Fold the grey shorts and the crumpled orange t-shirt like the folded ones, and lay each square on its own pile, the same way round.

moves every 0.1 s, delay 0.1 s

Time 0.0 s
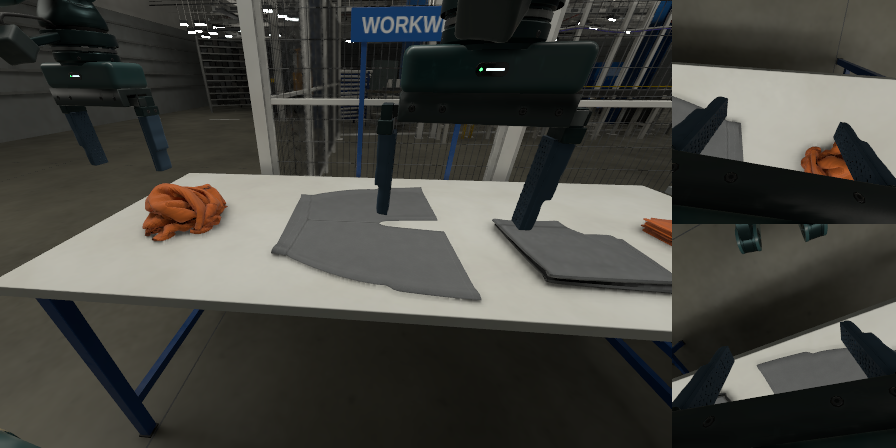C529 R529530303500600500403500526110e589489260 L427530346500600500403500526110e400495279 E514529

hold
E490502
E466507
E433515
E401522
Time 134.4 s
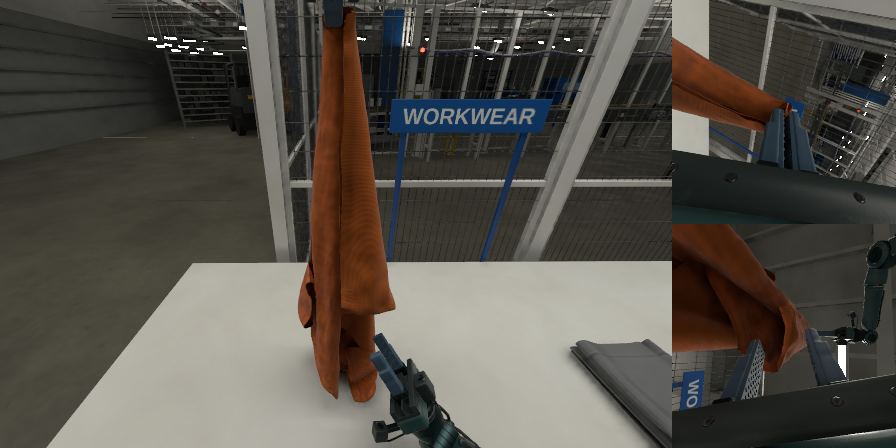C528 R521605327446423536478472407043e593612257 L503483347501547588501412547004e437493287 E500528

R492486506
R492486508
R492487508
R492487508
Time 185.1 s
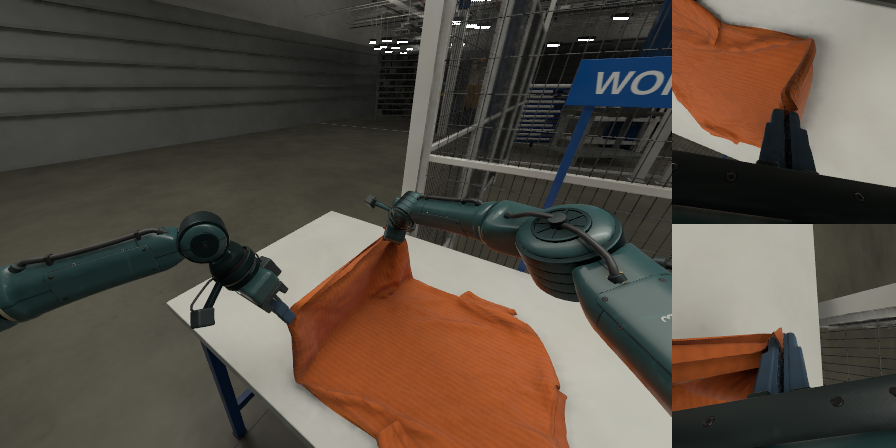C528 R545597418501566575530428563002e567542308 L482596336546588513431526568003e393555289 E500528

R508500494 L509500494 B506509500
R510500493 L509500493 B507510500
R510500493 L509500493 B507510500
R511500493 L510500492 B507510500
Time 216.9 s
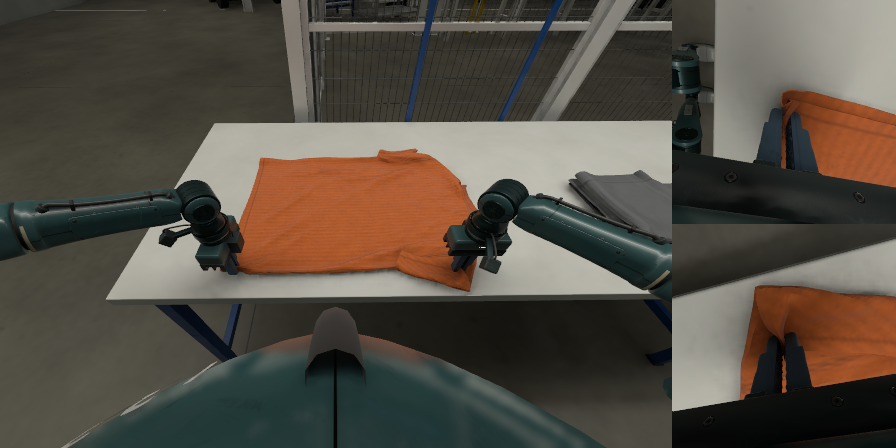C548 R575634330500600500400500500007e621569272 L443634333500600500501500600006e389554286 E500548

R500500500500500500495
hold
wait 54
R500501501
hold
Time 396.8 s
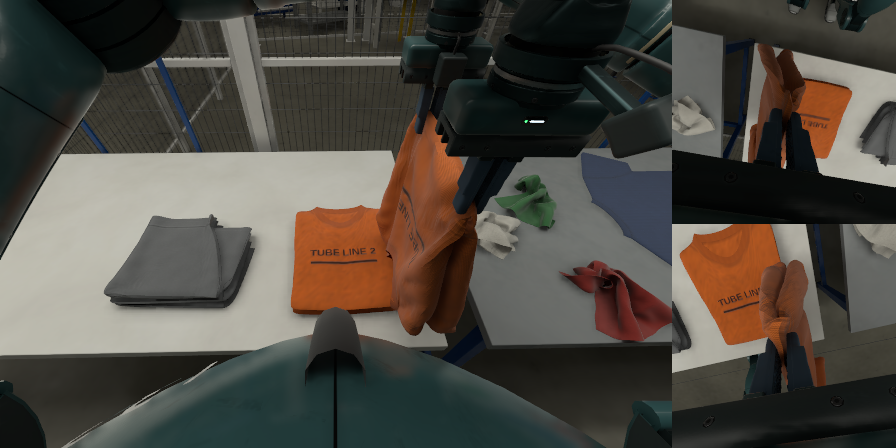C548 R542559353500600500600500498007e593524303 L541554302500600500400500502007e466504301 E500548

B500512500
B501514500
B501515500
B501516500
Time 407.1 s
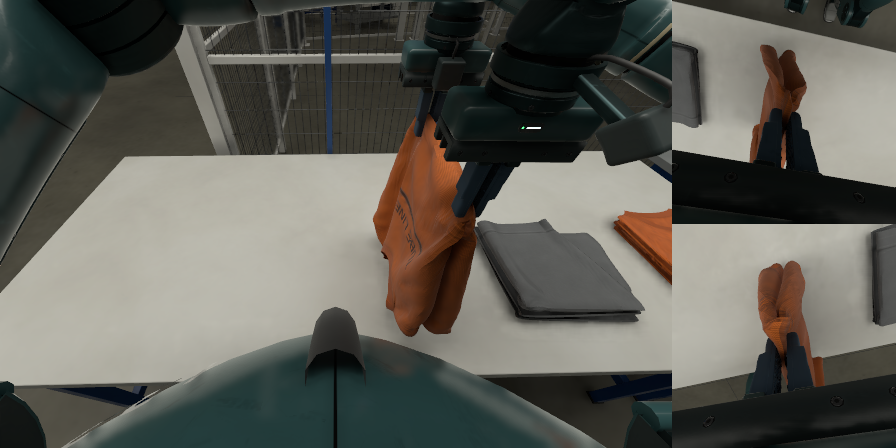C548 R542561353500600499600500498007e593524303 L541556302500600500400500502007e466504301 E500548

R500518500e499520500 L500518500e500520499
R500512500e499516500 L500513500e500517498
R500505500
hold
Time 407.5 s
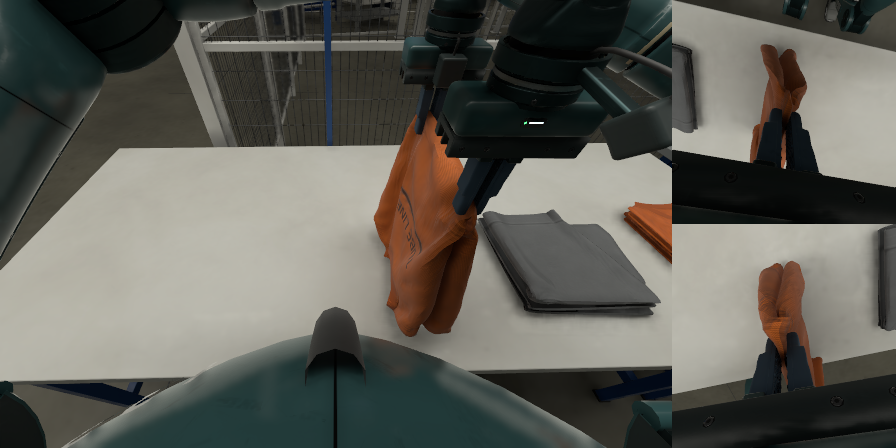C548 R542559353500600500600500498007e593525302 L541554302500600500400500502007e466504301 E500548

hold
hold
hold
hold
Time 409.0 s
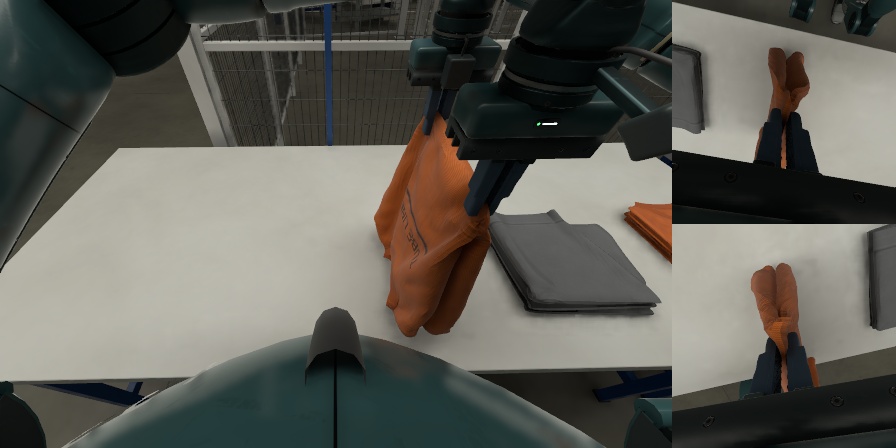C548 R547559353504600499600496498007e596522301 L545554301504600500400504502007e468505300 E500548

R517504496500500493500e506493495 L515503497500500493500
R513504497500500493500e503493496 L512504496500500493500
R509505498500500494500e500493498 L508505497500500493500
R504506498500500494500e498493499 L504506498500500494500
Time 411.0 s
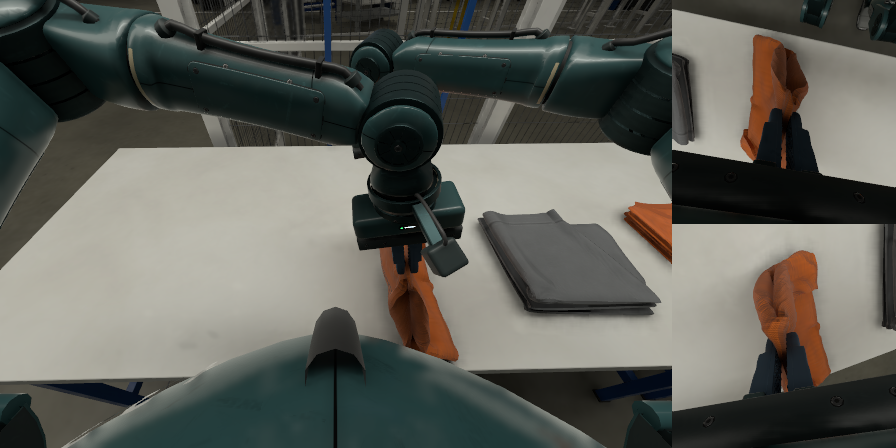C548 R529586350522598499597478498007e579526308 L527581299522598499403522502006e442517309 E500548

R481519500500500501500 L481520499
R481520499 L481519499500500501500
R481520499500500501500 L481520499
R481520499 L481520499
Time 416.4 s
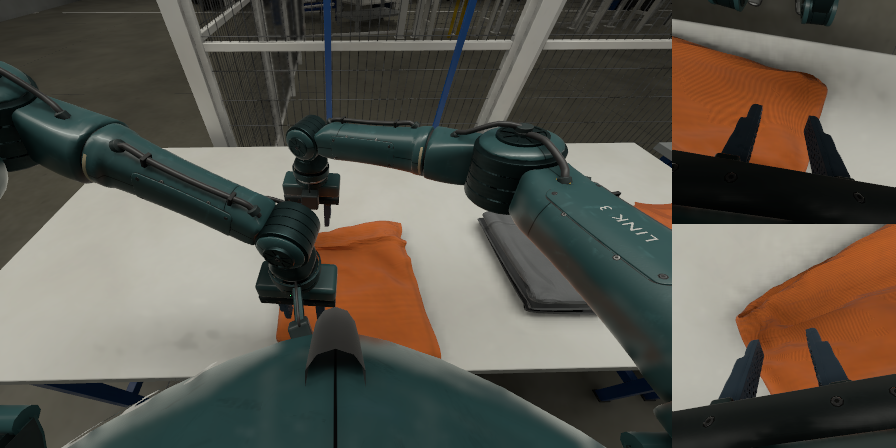C548 R494615352500600500600500492045e555547311 L491613297500600500400500508045e424528309 E500548

R529496508499502500500 L533496498500502500500
R527498508500503500500e520495500 L530498498500502500500
R525500508500503500497 L528500498500502499497
R524500507500503500500 L526501499500502499500
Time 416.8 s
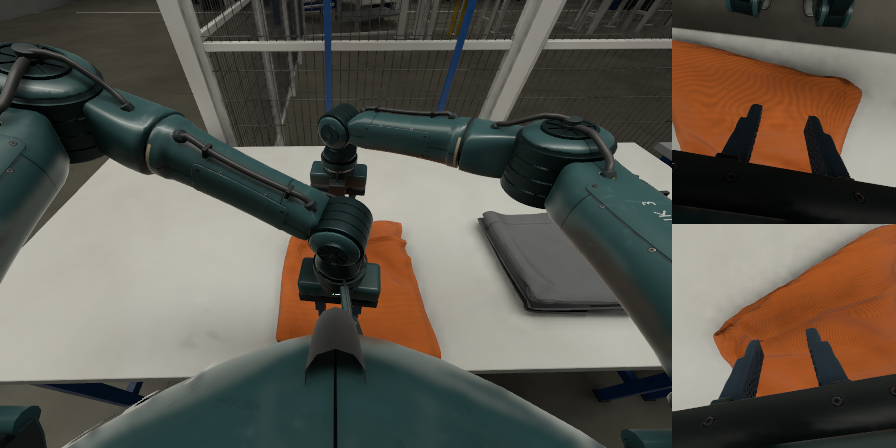C548 R505613355500600500599500489045e566545311 L504611296499600500401499511045e438529311 E500548

R523501506 L525501499e525501501
R522502506500502500500 L524502499501502500500
R521503506500503500500 L524503499501502500500
R520504506 L523504499500502500500
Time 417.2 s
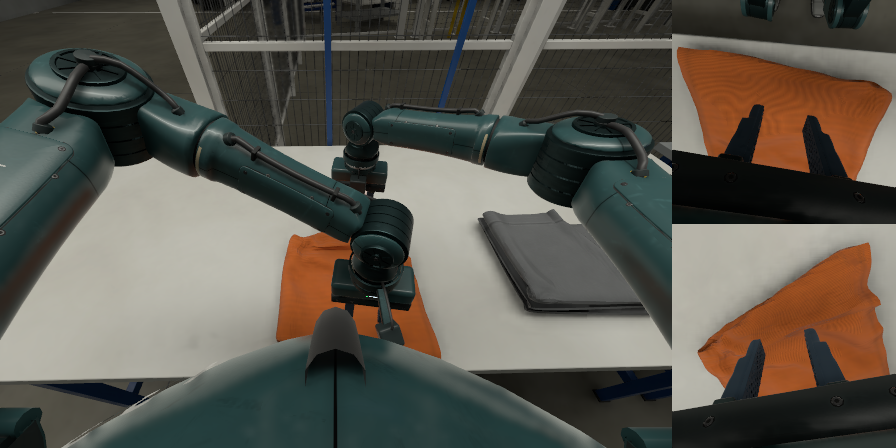C548 R517613358500600500599500485042e573545310 L517611295500600500401500514042e449530312 E500548

R519504506500502500500 L522504499
R518504506 L521504499500501499500
R516504505500502500500 L519504499500501499500
R516505505500502499500 L519505499500502500500
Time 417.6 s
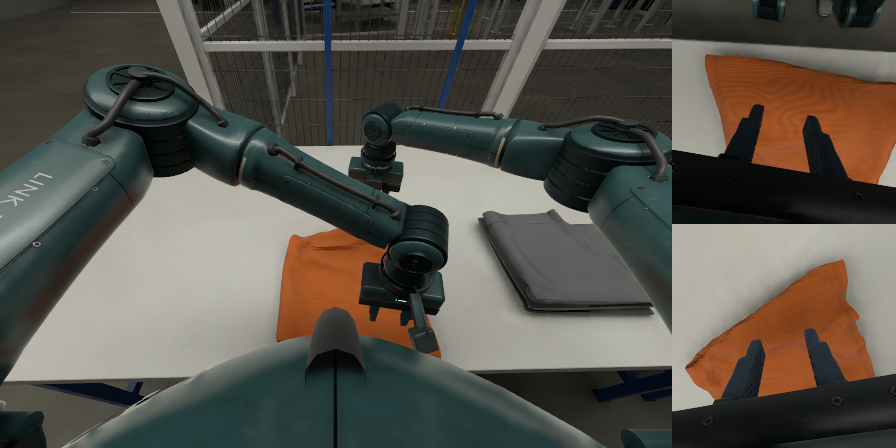C548 R526615361500600500598500482042e578546309 L527613294500600500401500516042e458533311 E500548

R516506505500502499500 L518506499
R516507504500502500500 L517506499
R515507504 L516507499500501499500
R513508504500501500500 L516507500e517503495
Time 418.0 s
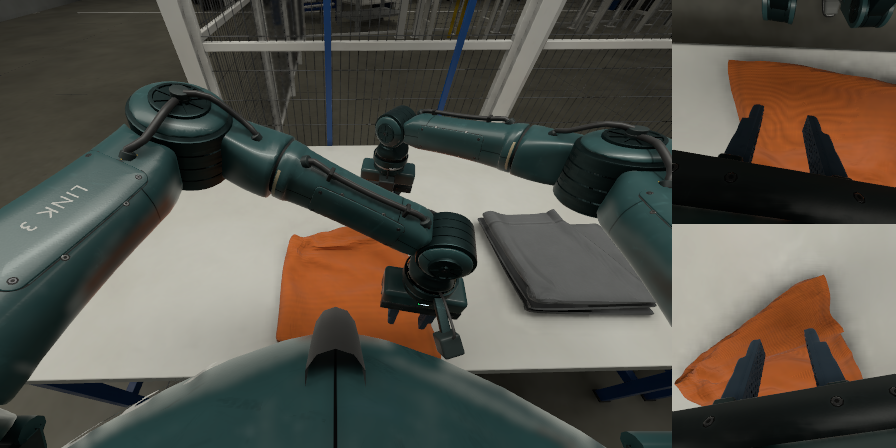C548 R533617363500600500598500479042e582547308 L535616294500600500402500518042e466536309 E500548

R512507504e502500500 L515507500501501500500e516503494
R508504503500501500500 L510504500
hold
hold
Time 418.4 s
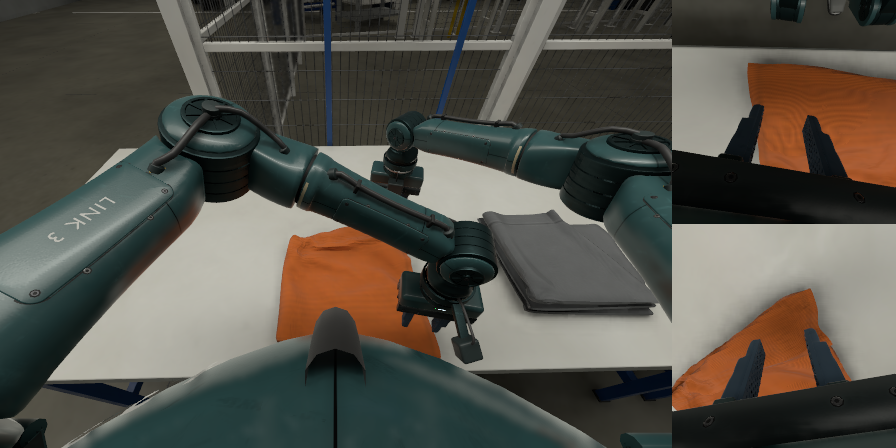C548 R538620365500600500597500477042e583548307 L541619294500600500402500519042e472539308 E500548

hold
hold
hold
B500498500
B500494499
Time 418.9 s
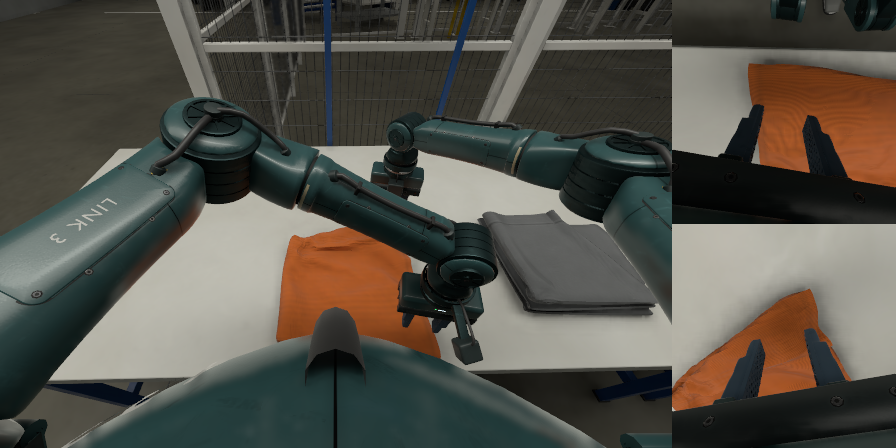C548 R538620364500600500597500477042e583548307 L541619294500600500402500519042e472539308 E500548

B501487499
B501480498
B501474497
B501470497
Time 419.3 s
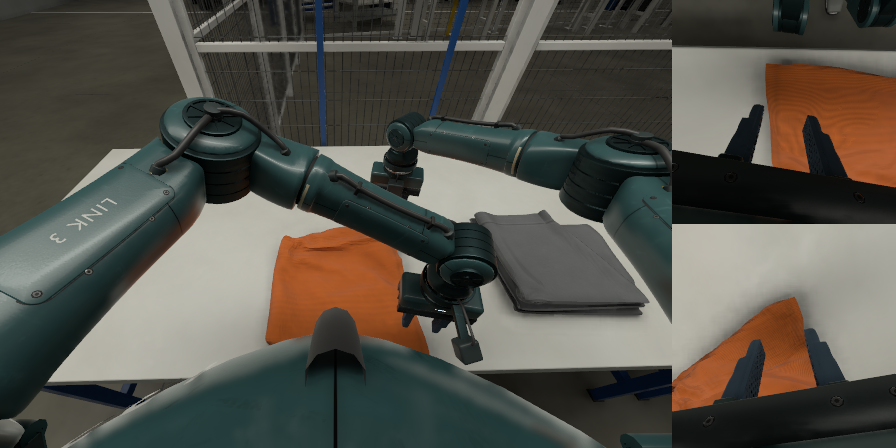C548 R538620364500600500597500477042e584548307 L541619294500600500402500519042e472539308 E500548

B502467497
B502467497
B501468496
B501470496
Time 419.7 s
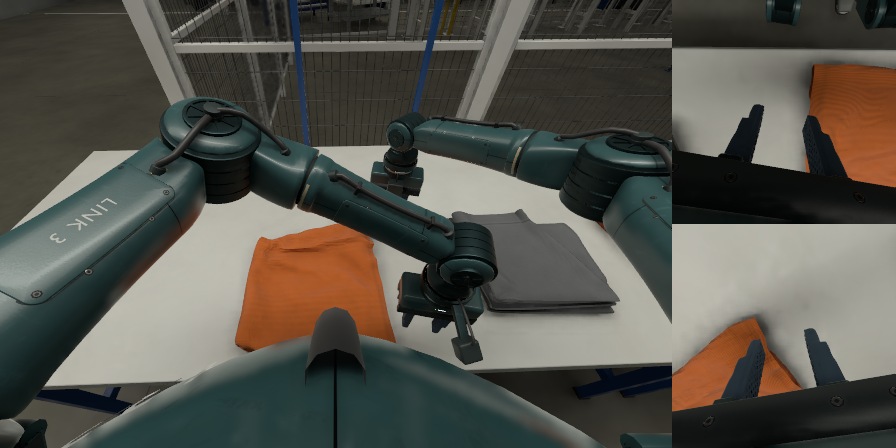C548 R538620364500600500597500477042e583548307 L541619294500600500402500519042e472539308 E500548

B501473497
B501478498
B501484499
B501491499
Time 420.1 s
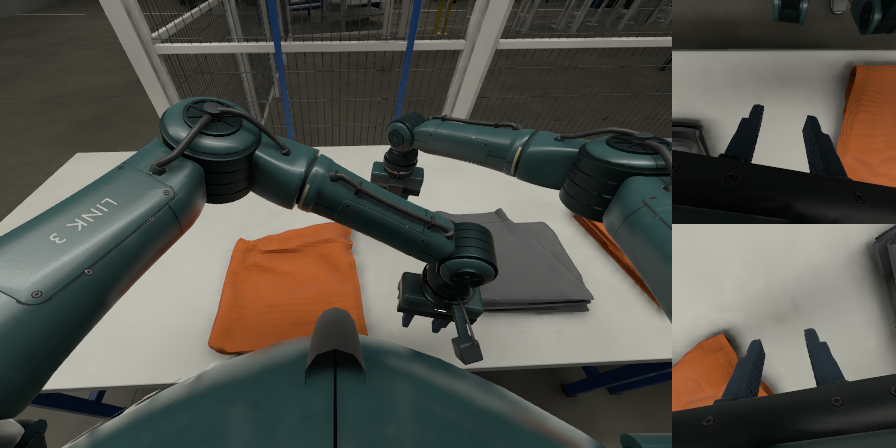C548 R537620364500600500597500477042e582548307 L541619294500600500402500519042e471539307 E500548

hold
hold
hold
hold
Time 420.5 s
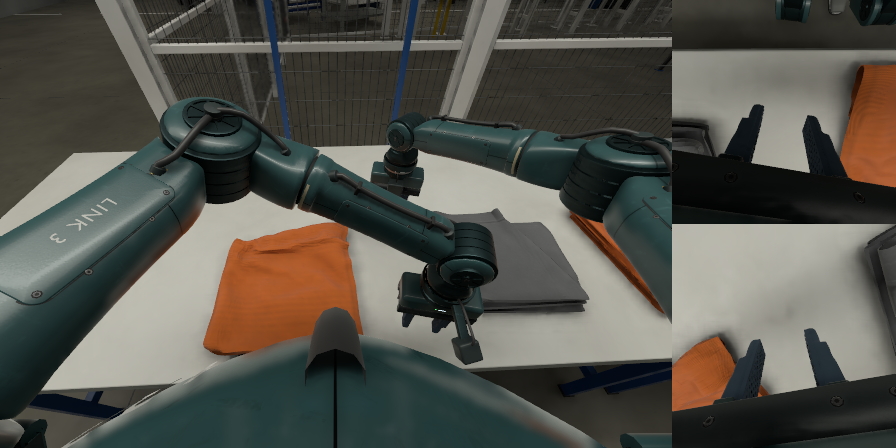C548 R538620364500600500597500477042e584548307 L541619294500600500402500519042e472539308 E500548

hold
R497503500500499503500 L497503499500499503500
R494506499501497506500 L494506499500498506500
R493508499501497507500 L493507499501497507500
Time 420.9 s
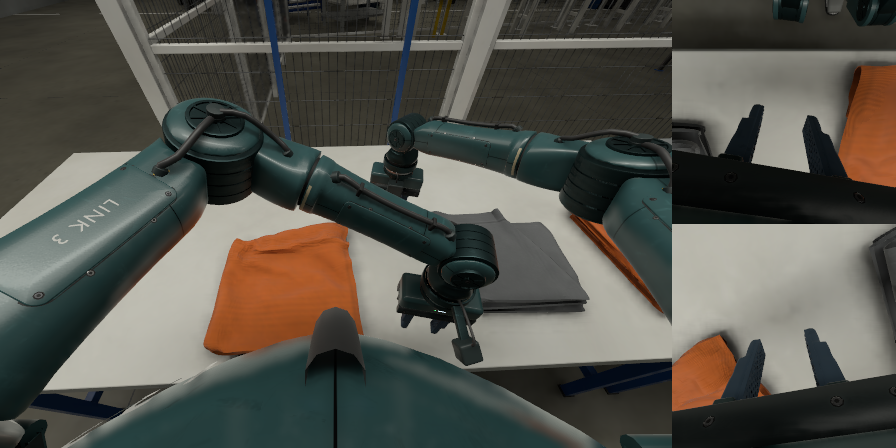C548 R537621364498600500598502478042e584549307 L541619293498600500402498519042e472539307 E500548

R492508499500497507500 L492507498501497507500e504508498
R491508500500497507500 L491508498500497507500e504513498
R491508500501496508500 L490509498500497508500e506513497
R490508499501496509500 L490509498501496509500e505514497
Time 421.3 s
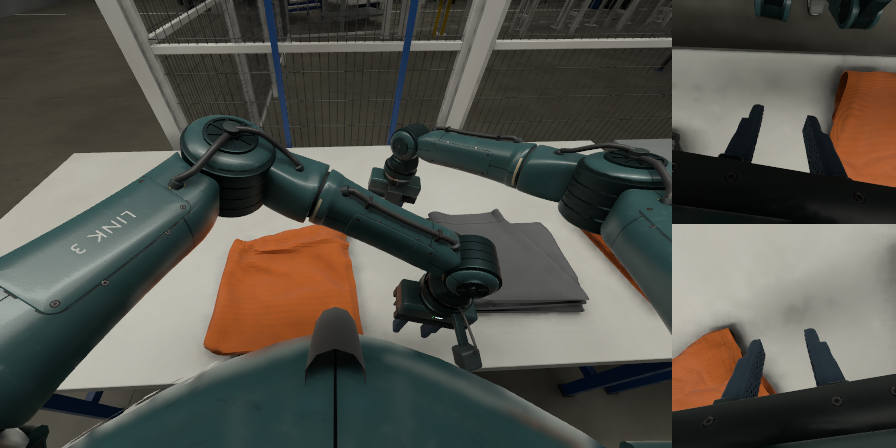C548 R533625364486599500598514483042e585553306 L536624293486599501402486513042e475543306 E500548

R489510498501495510503 L489509498501496510503e506518496
R488509499501495511500 L488509498500496511500e505521495
R487509500501495511500 L487509498501496510500e504520495
R487511500501496509500 L487511497501497509500
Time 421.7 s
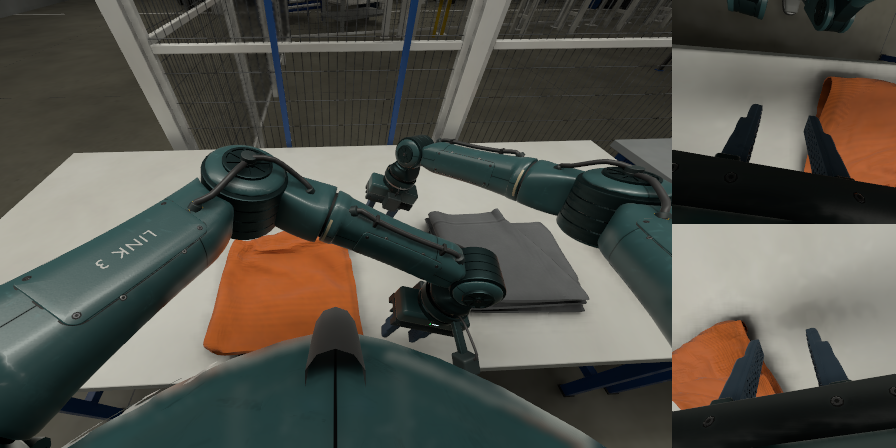C548 R528629364471596500595529491045e587557305 L531628292471596500405471507045e477550305 E500548

R486511500501497508500 L486511497501497508500
R486511499501497507500 L486511497501497507500
R487511500501497506500 L486511497501498507500
R486510500501498506500 L487510498501499506500
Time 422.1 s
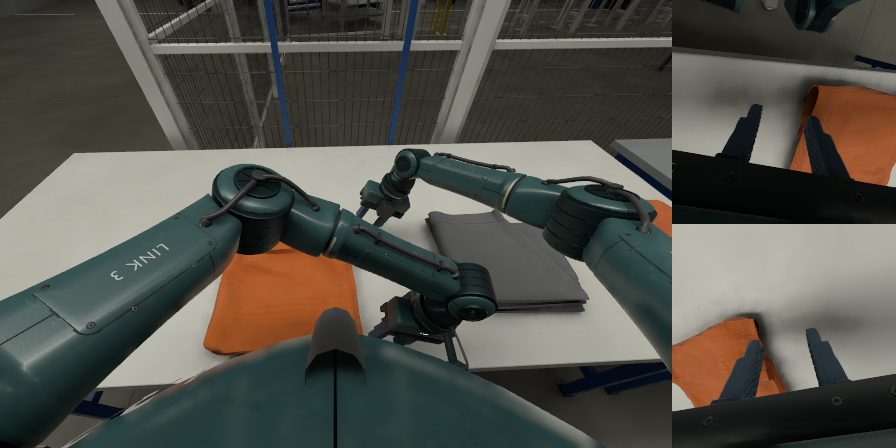C548 R522634363459591500591541496045e585563303 L525632291459591500409459503045e478555303 E500548

R486508500501498506500 L487508498501498506500
R487504500501498505500 L487504499500498505500
R488502500501499503500 L487502499500499503500
R488501500 L487501500
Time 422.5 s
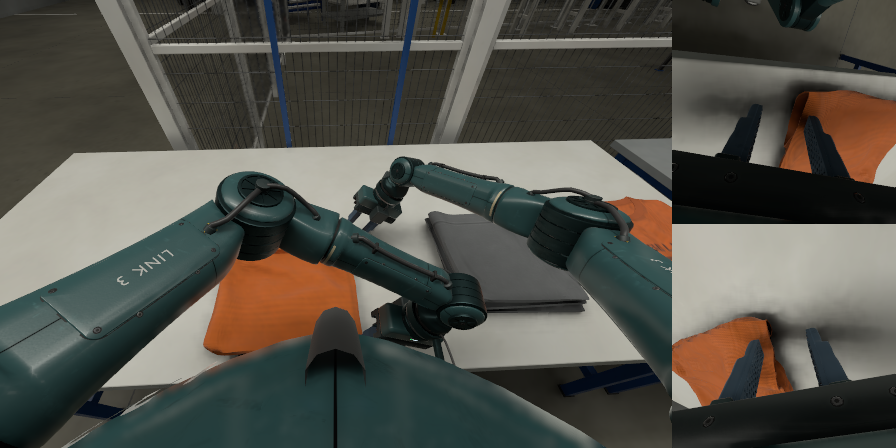C548 R517637363453588500588547499045e581567303 L520635290453588500412453500045e478557302 E500548

R489501500500500501500 L488500500
R490501500 L489500500
R490500500 L490500500
R490500499 L490500500
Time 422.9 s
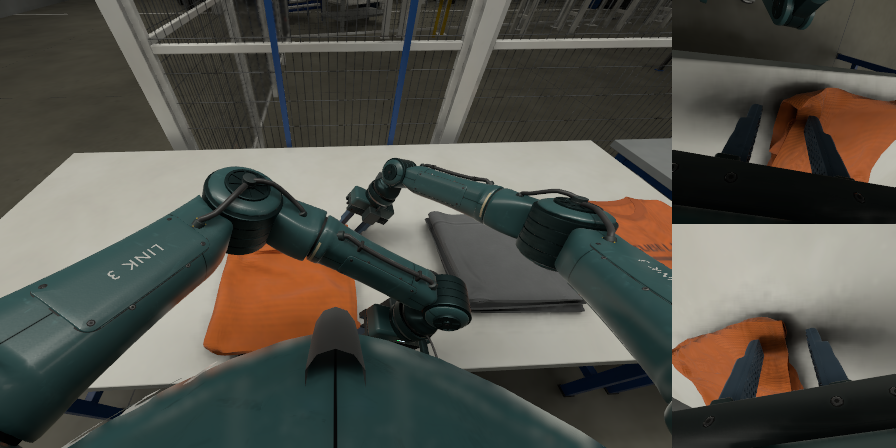C548 R511637364451587500587549500045e578568304 L514636290452588500412452500045e474557304 E500548

R491500500 L491500500
R495500500 L494501500
hold
hold
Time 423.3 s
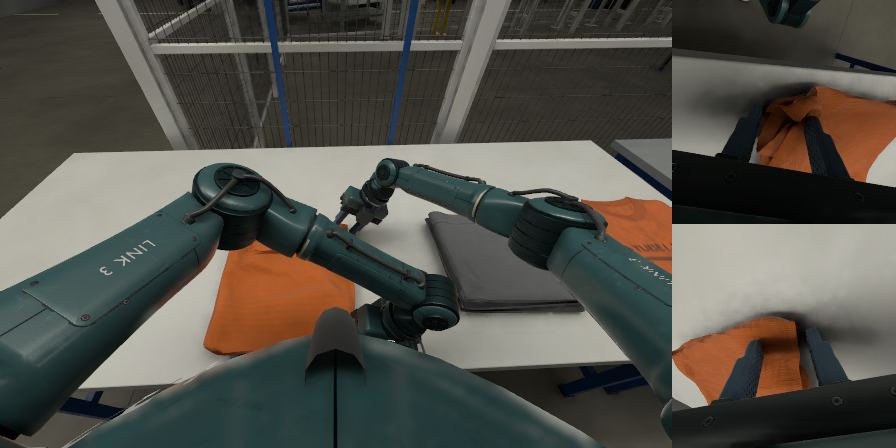C548 R508637363451587500587549500045e576568304 L511636290452588500412452500045e471557306 E500548

R500500500
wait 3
R500501500
hold
hold
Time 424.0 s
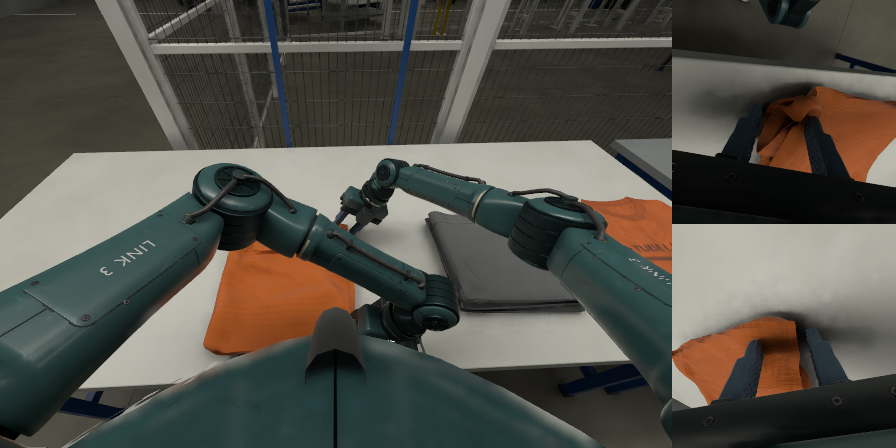C548 R508637364451587500587549500045e576568304 L511636290452588500412452500045e471557306 E500548

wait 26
R499500500500500500493 L502498500
R499500500500500500487 L503496500
L503496500
R500500500500500500490 L502496500
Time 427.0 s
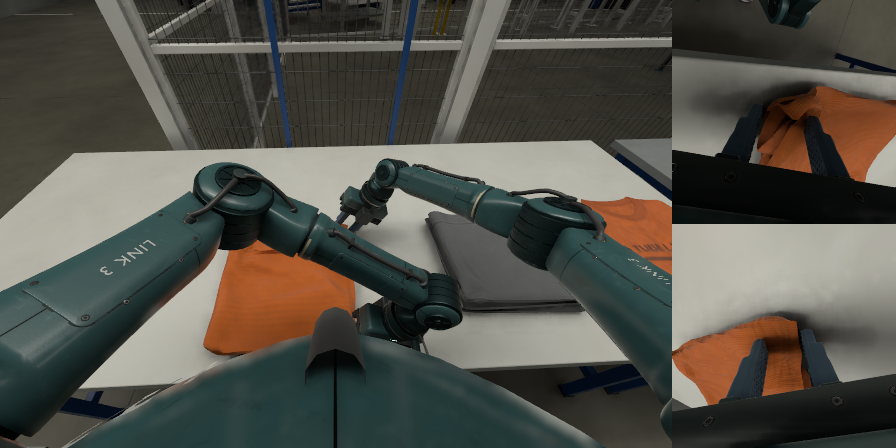C548 R508637364451587500587549500032e575568304 L512635290452588500412452500045e472556306 E500548

L502496501
R500501500500500500492 L502496500
L502496500
R499500500500500500494 L502496500500500500503
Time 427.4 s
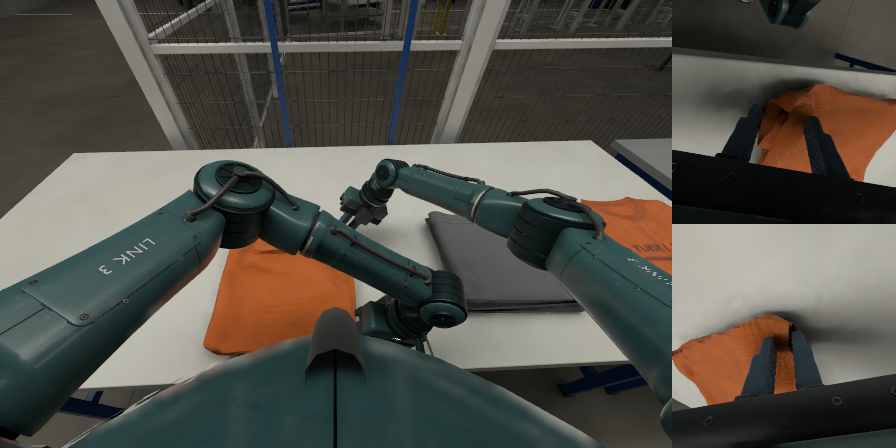C548 R508638364451587500587549500017e575568304 L513633290452588500412452500045e472556306 E500548

L501496500
R500500500500500500496 L501496500
R500500500 L501495500
R500500500500500500495 L501495500
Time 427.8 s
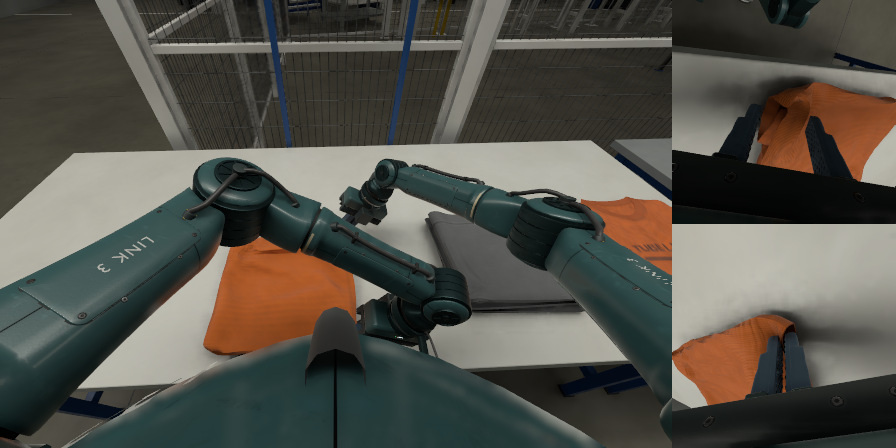C548 R508638364451587500587549500005e575569304 L513631290452588500412452500048e472555306 E500548

L500496500
R499500500 L500496500
hold
hold
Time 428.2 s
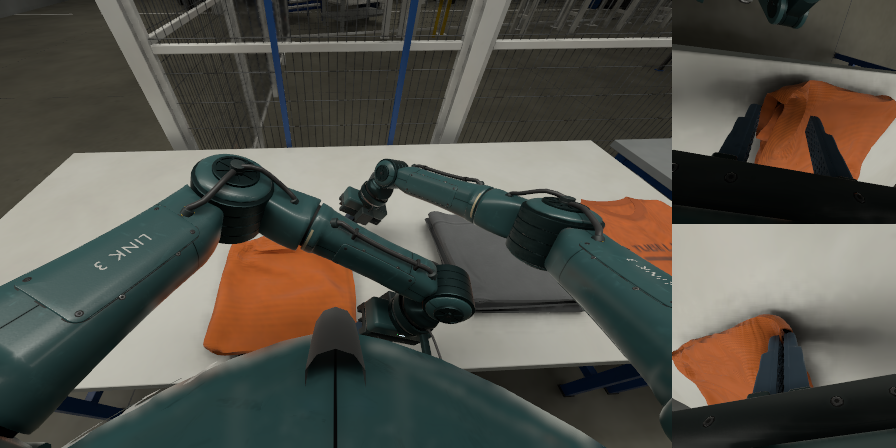C548 R507638364451587500587549500003e575569304 L514629290452588500412452500048e472554306 E500548

hold
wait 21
L497501501500500500506e500496501
L494502502
L495503502
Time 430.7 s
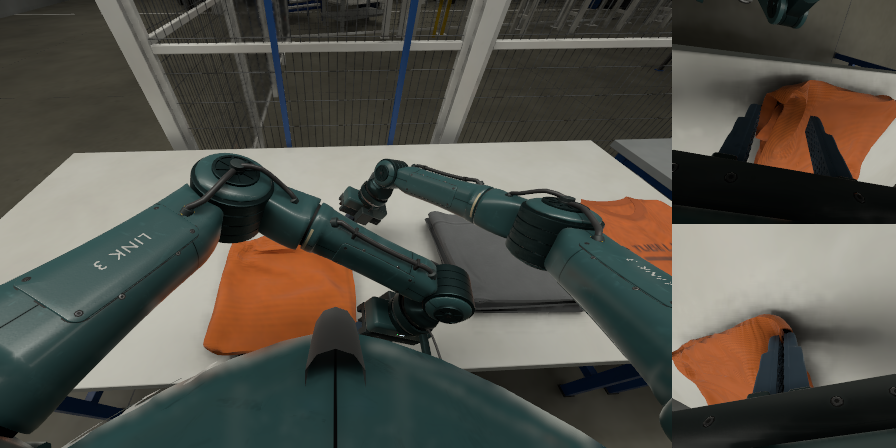C548 R507637364451587500587549500003e575568304 L513629290452588500412452500050e472553306 E500548

L498504500
L499506500
L500508500
L500509500
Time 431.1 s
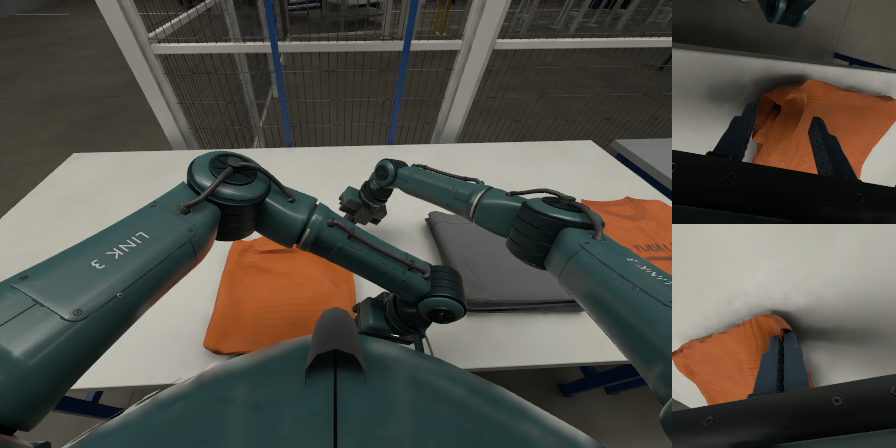C548 R507637364451587500587549500003e575568304 L512631290452588500412452500054e471553307 E500548

L500509500
L500506500
hold
hold
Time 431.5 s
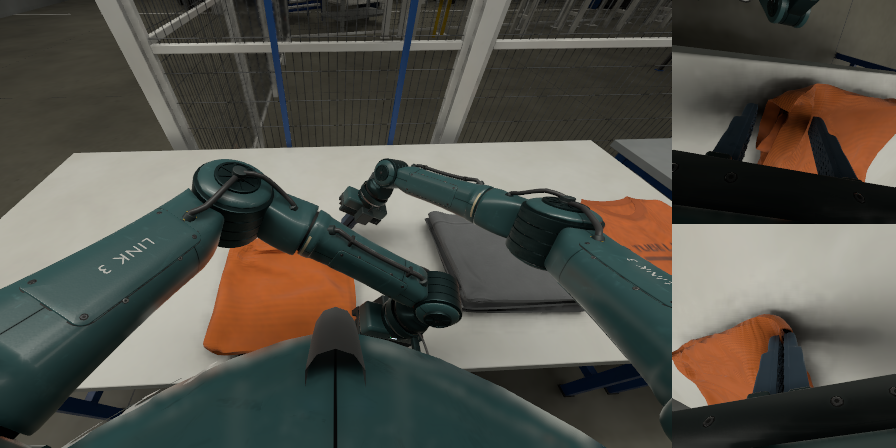C548 R507637364451587500587549500003e575568304 L512635291452588500412452500054e472555306 E500548

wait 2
L500500500
L500501500500500500491
L499501500
L499501500500500500487
L499501500
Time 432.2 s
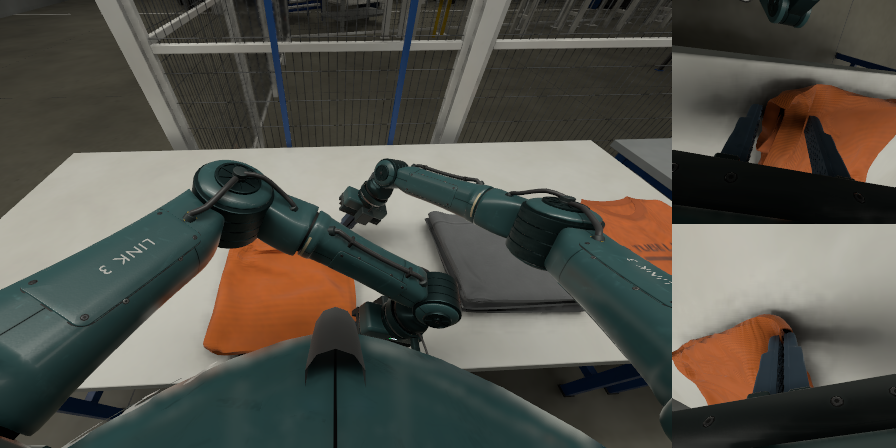C548 R507637364451587500587549500003e575568304 L511635291452588500412452500045e472556306 E500548

L498502500500500500490
hold
L499501500500500500490
L499501500
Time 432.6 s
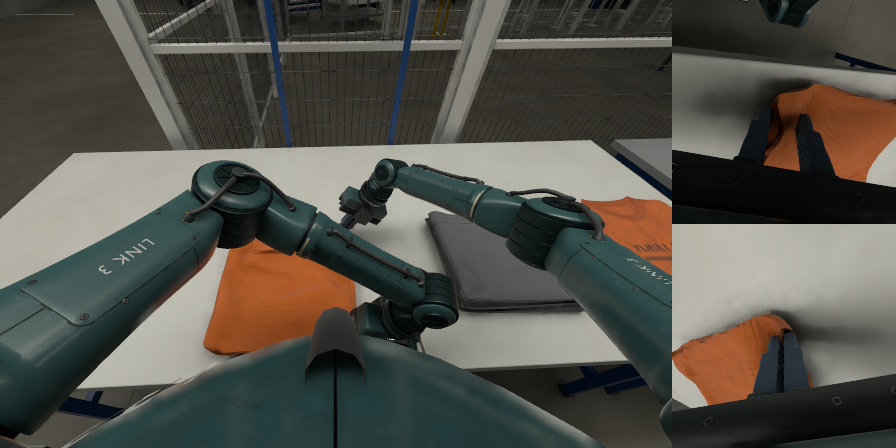C548 R507637364451587500587549500003e575568304 L511636291452588500412452500027e471556306 E500548

L498502500500500500491
hold
L499501500500500500495
L499501500
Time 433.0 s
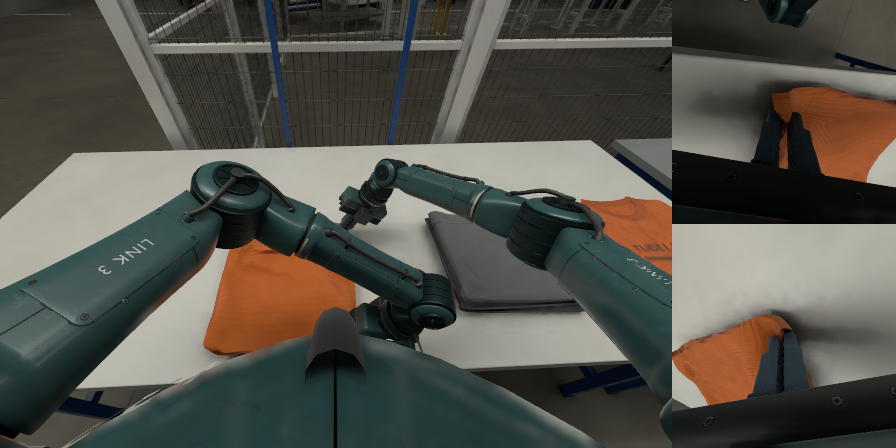C548 R507637364451587500587549500003e575568304 L510636291452588500412452500009e471556306 E500548

L499502500
hold
hold
hold
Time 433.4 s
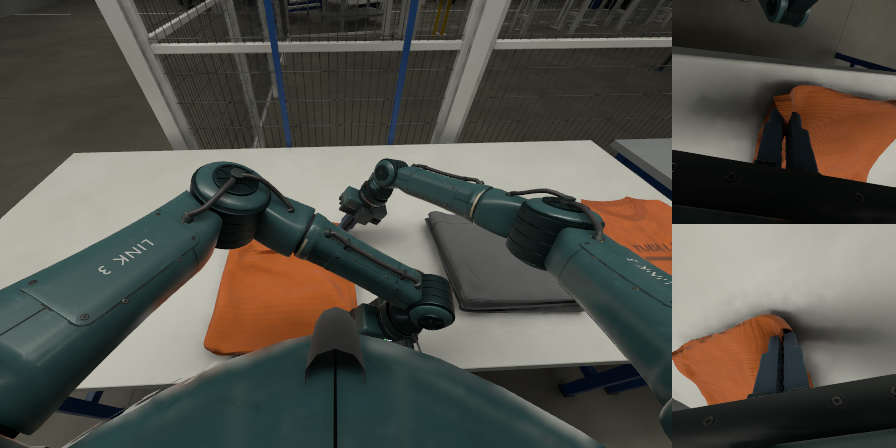C548 R507637364451587500587549500003e575568304 L510636291452588500412452500006e470556306 E500548

R500496500500500499500e501493502 L499495499
R499491499500500498500 L499490499500500498500
R498488499500500497500 L498488500500500497500
R498488499500500497500 L498487501500500498500
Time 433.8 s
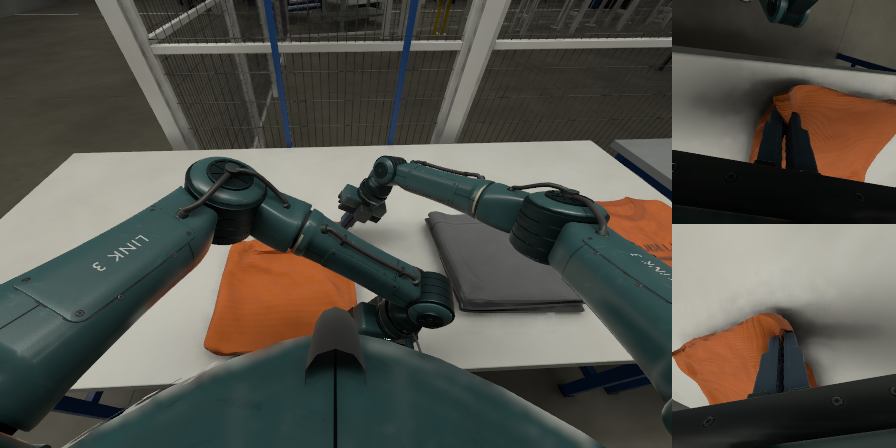C548 R507635363453588500588547500003e575566305 L510634290453589500411453500006e469555307 E500548

R497486500500500497500 L497485500500500497500
R497485500500500497500 L496483500500500497500
R494484499500499496500 L495482500500500496500
R494483499500500495500 L494482500500500495500
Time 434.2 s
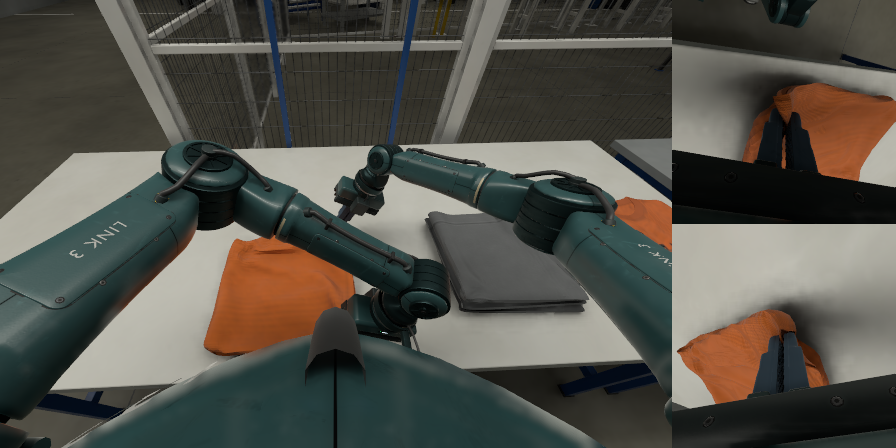C548 R506630363457590500590543500003e575562306 L508628290457590500410457500006e465551309 E500548

R493483500500500495500 L493484500499500495500
R492484499500500496500 L492485500499500496500
R492486500500500496500 L492486499500500496500
R492488500500500496500 L493487499500500497500
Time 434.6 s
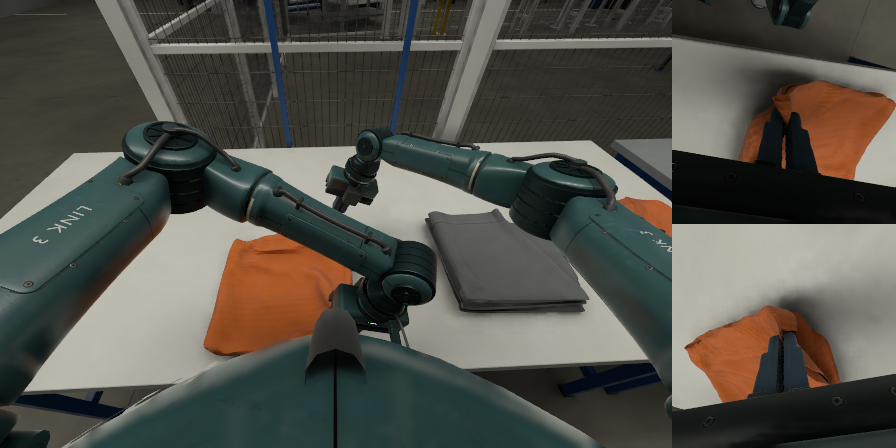C548 R503622363463593500593537500003e573557308 L505621291464593500407464500006e457546311 E500548

R493489500500500496500 L493489500500500497500
R494490499500500497500 L494491500500500498500
R496494499 L497495500500500499500
hold
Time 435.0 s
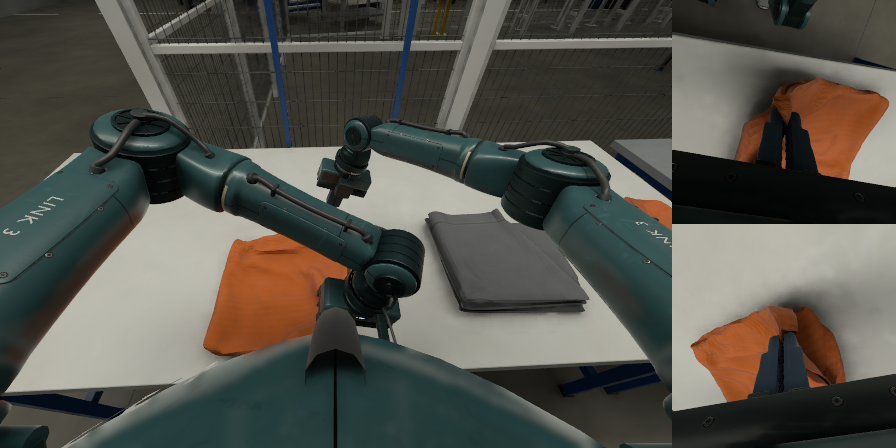C548 R500617363469595500595531500003e569554310 L502616290468595500405468500006e451543312 E500548

L500500500
hold
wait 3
L500500500500500499500
R500498500500500498500 L500498499500500497500
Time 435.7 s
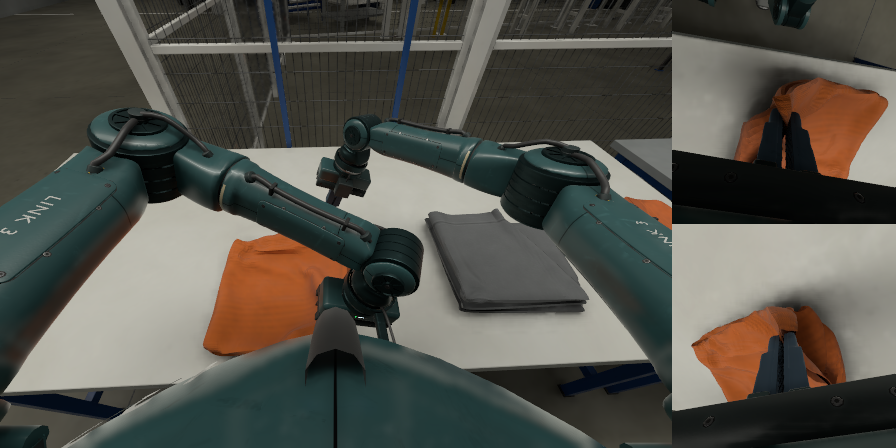C548 R499617363469595500595531500003e568553310 L502615290468595500405468500006e450543312 E500548

R500493499500500494500 L500493499500500495500e489494501
R500488498500500491500e490484503 L500488498500500492500e484490500
R500484497500500489500e487479503 L500485497500500489500
R501483496500500488500 L500483498500500488500
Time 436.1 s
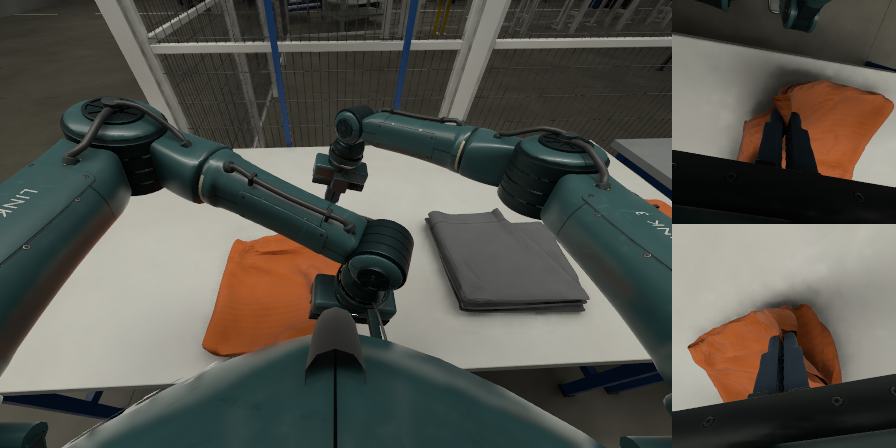C548 R500613362478598500598522500003e566550311 L502611290478598500402478500006e446540312 E500548

R500484496500500487500 L501483497499500488500
R501485497500500488500 L501484497500500489500
R501486498500500490500 L500487498500500490500
R501490499500500494500 L500491499500500493500
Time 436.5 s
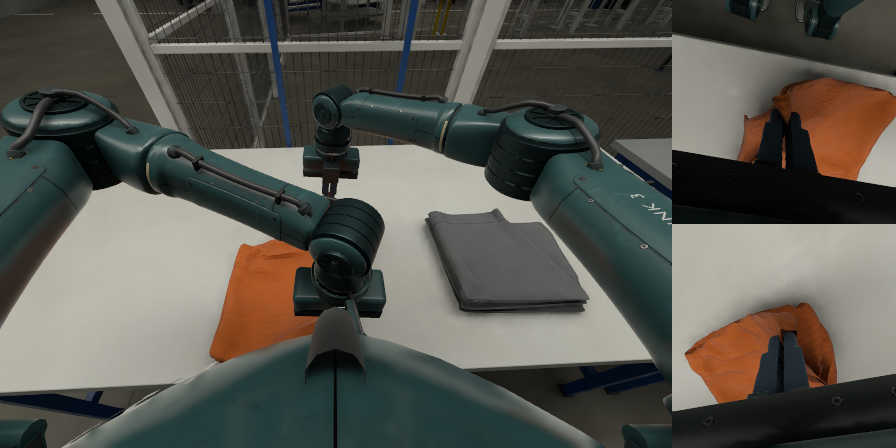C548 R500607361494600500600506500003e559542311 L502605289494600500400494500006e435538312 E500548

R500496499500500497500
L501499500
hold
hold
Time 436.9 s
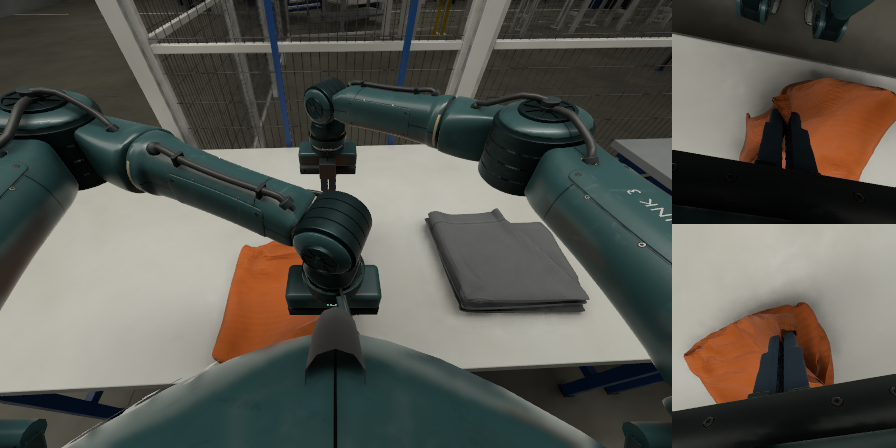C548 R500604361500600500600500500003e556540311 L502602288500600500400500500006e431538311 E500548

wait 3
B500502500
B500505500
B500507500
B500509500
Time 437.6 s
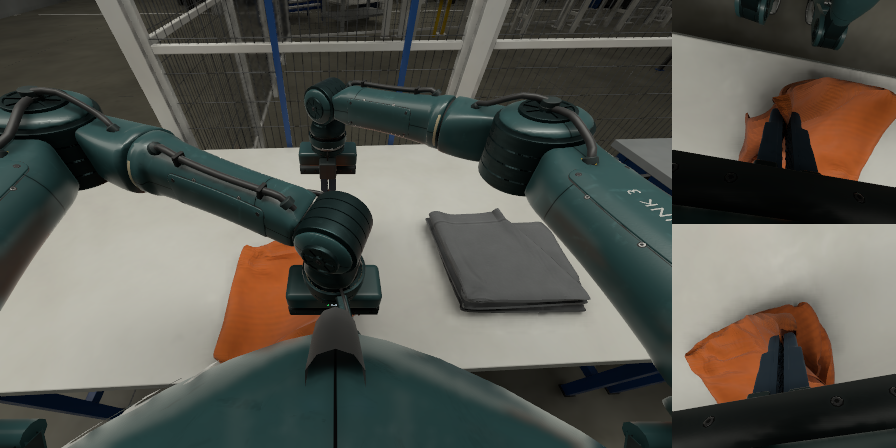C548 R500604361500600500600500500003e556541311 L502602288499600500400499500006e431538311 E500548

B501512500
B501515500
B500517500
B500519500
